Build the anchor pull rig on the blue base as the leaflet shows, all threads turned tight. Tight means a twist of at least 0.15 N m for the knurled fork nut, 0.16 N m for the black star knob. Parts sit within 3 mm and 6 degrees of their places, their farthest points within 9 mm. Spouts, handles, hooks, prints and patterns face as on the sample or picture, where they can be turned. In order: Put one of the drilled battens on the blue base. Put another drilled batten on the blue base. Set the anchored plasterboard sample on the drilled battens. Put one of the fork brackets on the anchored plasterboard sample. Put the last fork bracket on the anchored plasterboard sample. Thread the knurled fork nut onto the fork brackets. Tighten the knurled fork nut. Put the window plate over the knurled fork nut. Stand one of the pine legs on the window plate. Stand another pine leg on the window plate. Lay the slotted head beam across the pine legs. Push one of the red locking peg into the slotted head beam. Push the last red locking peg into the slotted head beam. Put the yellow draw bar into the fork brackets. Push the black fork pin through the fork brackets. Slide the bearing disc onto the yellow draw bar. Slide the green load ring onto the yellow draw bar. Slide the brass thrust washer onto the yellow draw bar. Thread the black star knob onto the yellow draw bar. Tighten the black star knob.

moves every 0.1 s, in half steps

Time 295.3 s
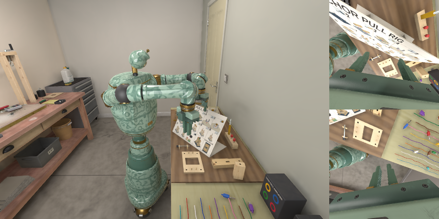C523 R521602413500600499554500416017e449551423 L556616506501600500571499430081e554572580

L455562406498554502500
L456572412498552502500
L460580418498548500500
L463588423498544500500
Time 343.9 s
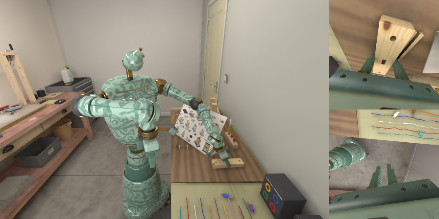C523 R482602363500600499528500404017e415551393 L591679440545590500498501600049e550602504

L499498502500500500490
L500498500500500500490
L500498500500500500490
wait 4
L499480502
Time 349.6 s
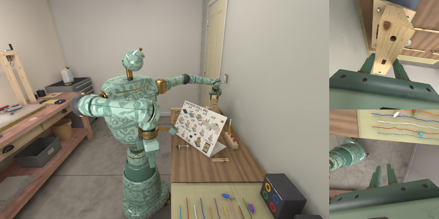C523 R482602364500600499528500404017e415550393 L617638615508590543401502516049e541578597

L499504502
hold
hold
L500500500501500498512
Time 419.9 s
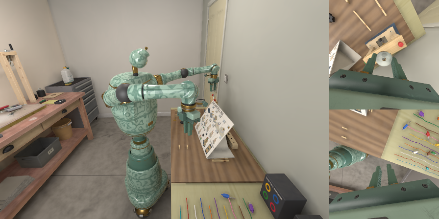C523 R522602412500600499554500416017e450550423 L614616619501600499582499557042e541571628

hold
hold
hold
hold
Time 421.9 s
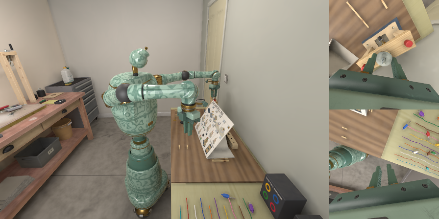C523 R522602412500600499554500416017e450550423 L617630615502600499582499557042e544576625

L499528502
L499516502
L500506500
hold
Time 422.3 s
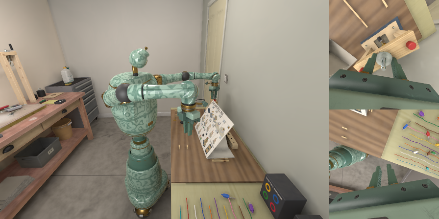C523 R522602412500600499554500416017e450550423 L617635615502600498582499557042e544578624

hold
L498500501501500498516
hold
hold
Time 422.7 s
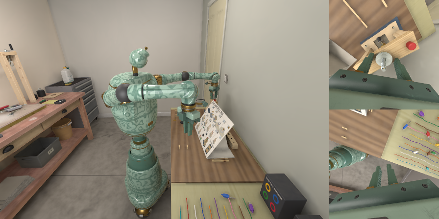C523 R522602412500600499554500416017e450550423 L617635615503600499582498557058e543578625

hold
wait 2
L500496500
L500484500
L500468500
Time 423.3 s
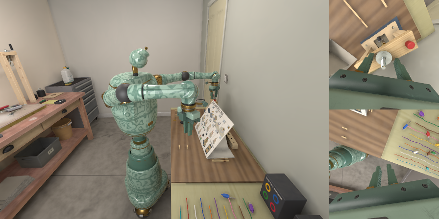C523 R522602412500600499554500416017e450550423 L617632616503600499582498557058e543577625

L498452499
L498442499
L498436499
L500430500
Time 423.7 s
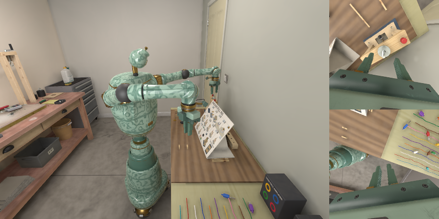C523 R522602412500600499554500416017e450550423 L617619615503600499582498557058e543573625

L500428500
L498430501
L498444499
L500462500
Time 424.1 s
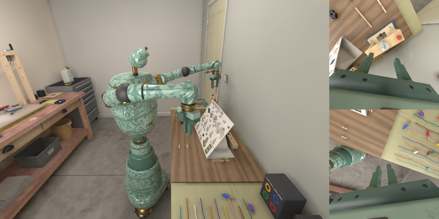C523 R522602412500600499554500416017e450550423 L617606615503600499582498557058e544566622

L499482502
hold
hold
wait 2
R500504500 L500504500
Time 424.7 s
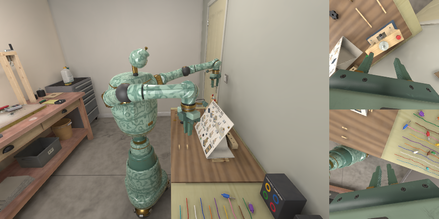C523 R522602412500600499554500416017e450550423 L617605616503600499582498557058e545565621

R500518500e502520494 L501516498e502514499
R500534500e501538490 L501534498499500502500e504532501
R501548498e502544488 L500546500e502544507
R501552498e500544487 L501552498e501550511
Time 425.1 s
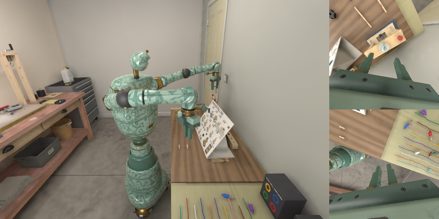C523 R522610412500600500554500416017e450557421 L617612615502600499582499557058e545571622

R498548501e500546487 L499550502e501552511
R499542502500500500500e500544487 L498544501e501550509
R499540502e500540487 L498538499e500548508
R498530501e497532489 L498530501e500540508
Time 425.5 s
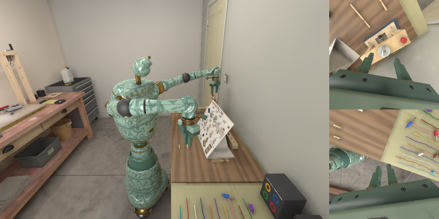C523 R522619412500600499554500416017e450567418 L617621615502600499582499557058e546583624

R496512501e496520493 L498514501e499530504
R496500501
hold
R499498502 L498498501
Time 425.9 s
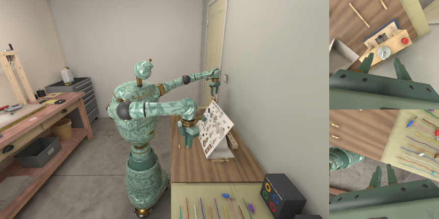C523 R522622412500600499554500416017e449569417 L617624615502600499582499557058e546586624

hold
hold
L502496488499502498500
L502486471497502497500
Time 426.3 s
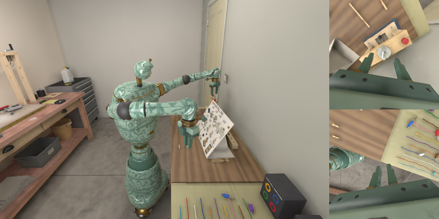C523 R522622413500600499554500416017e449569417 L617624615503600498583499556058e546586624

L504486447495504496500
L506494420491506495500
L508518406489506495500
L508548404489506495500
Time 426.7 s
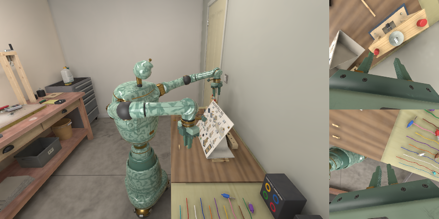C523 R522622412500600499554500416017e449569417 L618624599506600492585499553058e548587621

L509568409489506495500
L509576409489506495500
L508580412490506493500
L507586423490506493500
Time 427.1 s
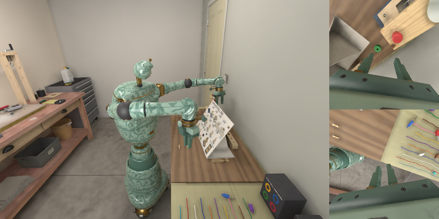C523 R522622412500600499554500416017e449569417 L621640578509598485587499550058e550595618

L506594433491506495500
L505602443493504496500
L506600454493504496500
L504592466495502496500
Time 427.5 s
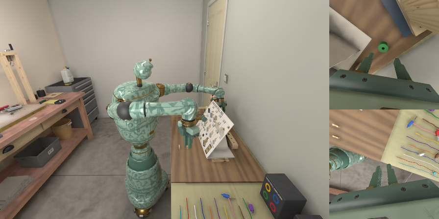C523 R522622412500600499554500416017e449569417 L622659566511597480588499547058e553604612

L501576482
L500554494499500498500
L500530500
L499510502
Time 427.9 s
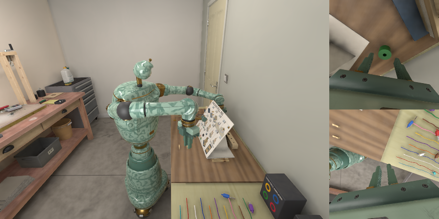C523 R522622413500600499554500416017e449569417 L623674562513597478589499546058e553610609

hold
hold
hold
L499512502
L499526502
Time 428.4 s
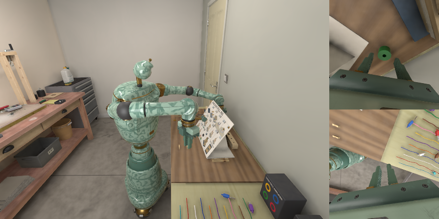C523 R522622412500600499554500416017e449569417 L623675562513597478589499546058e553611609

L499532502
L499530502
L500518500
hold
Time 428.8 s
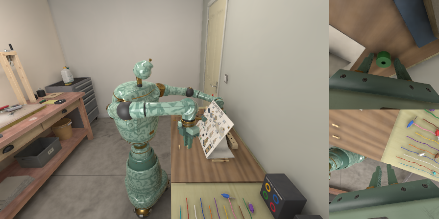C523 R522622413500600499554500416017e449569417 L623682563513597478589499546058e553613608

hold
hold
L498498501500500500460
L498500501500500500460
L499500502500500500460
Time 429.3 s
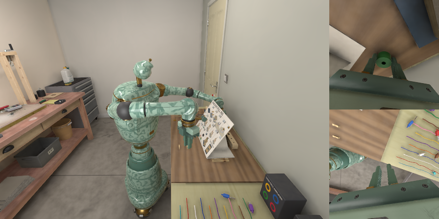C523 R522622412500600499554500416017e449569417 L623682563513597478589499546038e553613608

L500500500500500500490
L500500500500500500490
L500500500500500500490
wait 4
L500482500
L500460500
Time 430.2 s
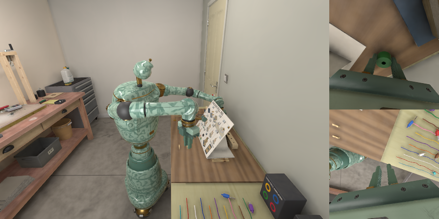C523 R522622412499600499554500416017e449569417 L623679563513597478589499546038e553613608

L498434499
L498414501
L498398501
L497388503499498502500
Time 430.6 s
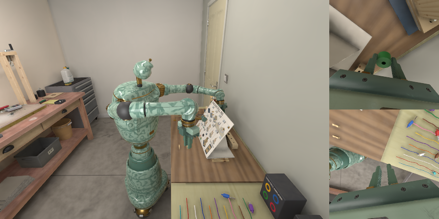C523 R522622412499600499554500416017e449569417 L622659563513597478589499546038e553605611

L492382506501492502500
L486384512501482504500
L471402527503462509500
L458422542504440514500
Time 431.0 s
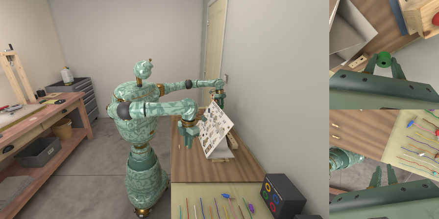C523 R522622412499600500554500416017e449569417 L618637567512598482576502565038e552596615

L453446552506422514500
L453464557508414515500
L463472558509410513500
L472474556507408511500
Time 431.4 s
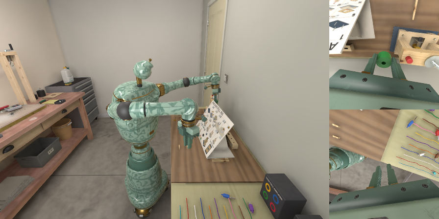C523 R522622413499600500554500416017e449569417 L609628580510599494521504598038e547592623

L482474557508406507500
L491472556510406503500
L499472556510406501500
Re500502500 L508472555511406497500e502478494
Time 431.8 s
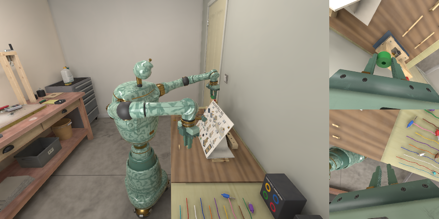C523 R522622413500600499554500416017e449569417 L608623592508599507451498587038e545591626

Re502502501 L518474556512408495500e503466490
L524472560513410491500e503460484
L525472556512418489500e503460482
L522476551512428489500e504464480
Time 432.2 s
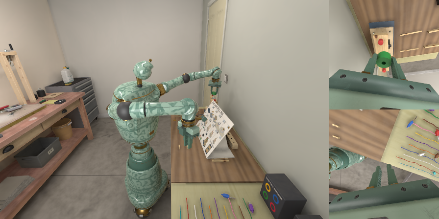C523 R522622413500600499554500416017e449569417 L613617604505598519408497539038e546583623

L517482539509446490500e505476483
L514486523507466492500e504484487
L507494512504484495500
hold
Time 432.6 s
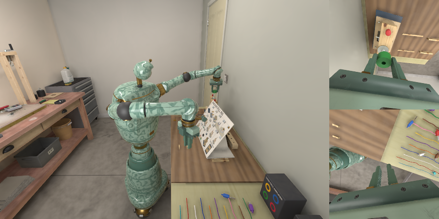C523 R522622412500600499554500416017e449570417 L615615609505597524401501517038e547579620

L498498499500500500500
hold
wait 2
L501506511
L504516522
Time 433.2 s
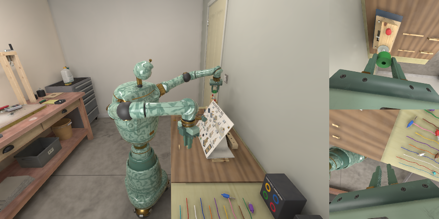C523 R522622412500600500554500416017e449570417 L615616610505597524401500517038e547579620

L504522526
L503522524
L502516515
L500510506
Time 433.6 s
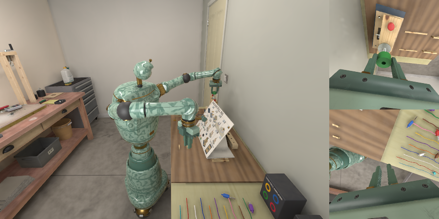C523 R522622413500600499554500416017e449570417 L617621615504597524401500517038e546582622

L499508502
L498506501
L498504501
hold
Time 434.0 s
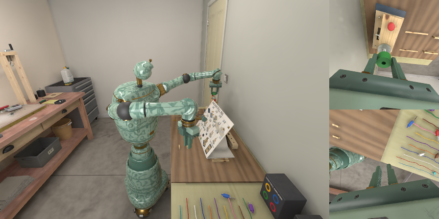C523 R522622413500600499554500416017e449570417 L617622615505597524401500517038e546583623

hold
hold
L500512500
L501528502
L501536502
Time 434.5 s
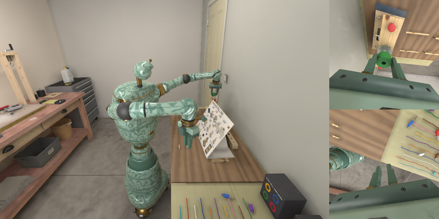C523 R522622412500600499554500416017e449570417 L617626615505597524401500517038e546584623

L499534502
L499524502
L500512500
L500504500
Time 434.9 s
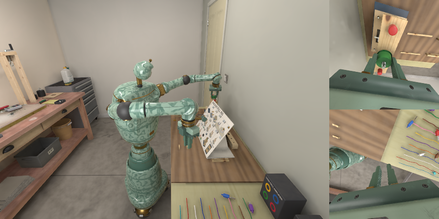C523 R522622413500600499554500416017e449570417 L617631615505597524401500517038e546587624

hold
hold
L499500502500502500514
hold
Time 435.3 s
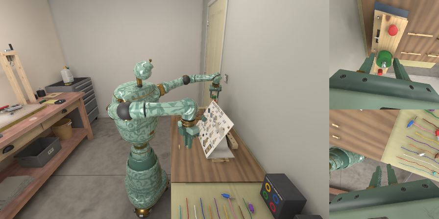C523 R522622412500600499554500416017e449570417 L617632615505597524402500518052e546587624

hold
L498498499
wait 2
L498490499
L498472499
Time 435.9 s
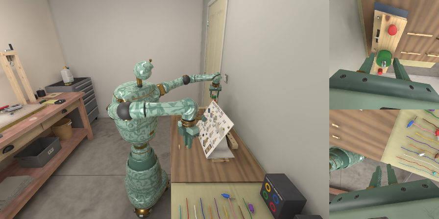C523 R522622413499600499554500416017e449570417 L617630615505597524402500518052e546587624

L498452499
L496440499
L477444485498498499500
L448464459496498501500
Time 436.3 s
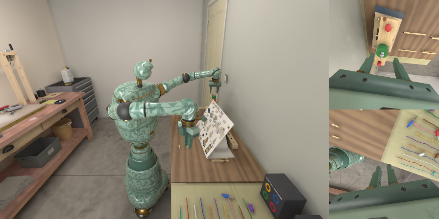C523 R522622412499600500554500416017e449570417 L613619612505597523402501517052e545582624

L427480444493500502500
L423486443491500501500e475500534
L436490451493500502500e477498526
L452494464495500503500
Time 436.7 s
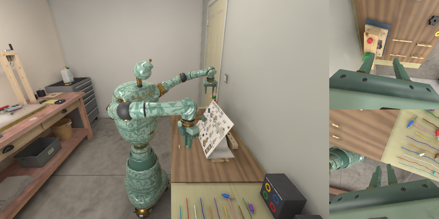C523 R522622413500600500554500416017e449569417 L600616602505598518402502518052e540582631

L471498479
hold
L496500499
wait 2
B499501500
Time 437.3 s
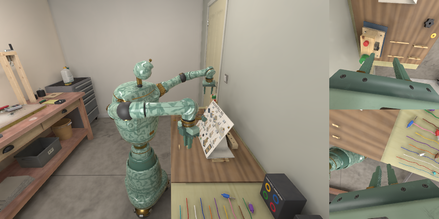C523 R522622413500600499554500416017e449569417 L597616599504598517402501518052e539583632

B497504498
B494508496
B490512494
B487515493
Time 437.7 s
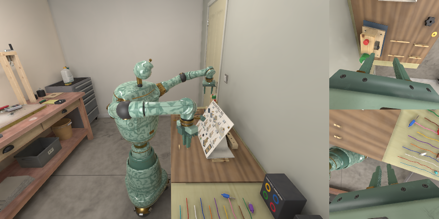C523 R520622415499600500553500415017e448569421 L597616601504598517402501519052e540583635

B484519491
B482523489
B479526487
L499500502 B476529486
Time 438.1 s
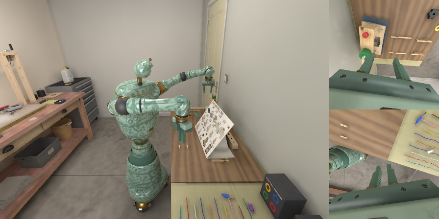C523 R515622425499600500550500413017e443569433 L598616609505598517402501522052e542583644

B474531485
B473534484
B472536483
B470537482
